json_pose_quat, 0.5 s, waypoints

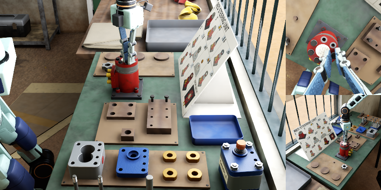R 489 24 969, -1 0 -100, 56 -83 0, 12. Base. Camera 314 -1095 1527, 16 83 -53, 98 -21 -2
{"arm": {"position": [0.489, 0.024, 0.969], "rotation": [0.001, 0.957, 0.290, -0.003], "gripper": 0.012}, "base": [0.000, 0.000, 0.000]}

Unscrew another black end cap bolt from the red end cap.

{"arm": {"position": [0.491, 0.023, 0.969], "rotation": [0.000, 0.982, 0.188, -0.001], "gripper": 0.022}}
